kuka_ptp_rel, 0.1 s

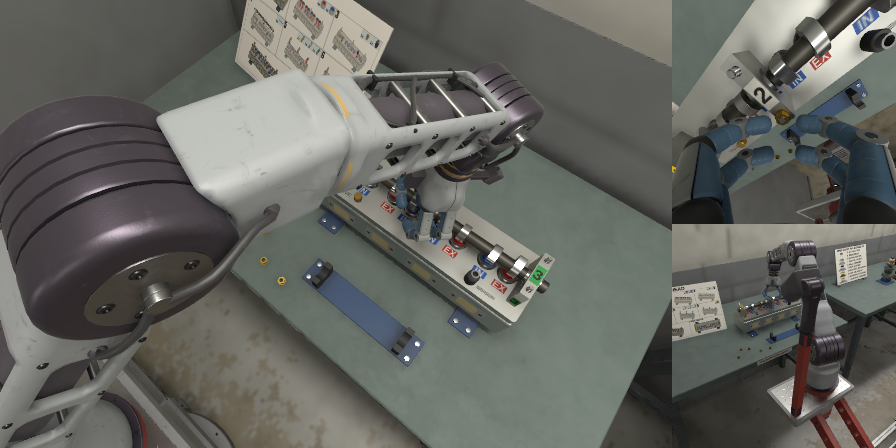R joints 17 41 75 5 74 112, 853 -159 1064, -15 12 -98, -65 -76 0, 23, tips 18 -19 131, 18 20 131, -18 19 130, -18 -19 130. Torso joints 470. Base. Camera 558 -249 1639, 32 28 -91, 65 -76 -1

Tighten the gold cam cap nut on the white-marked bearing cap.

PTP_REL {A1 -0.56, A2 0.04, A3 -0.11, A4 -2.41, A5 0.12, A6 -11.17}
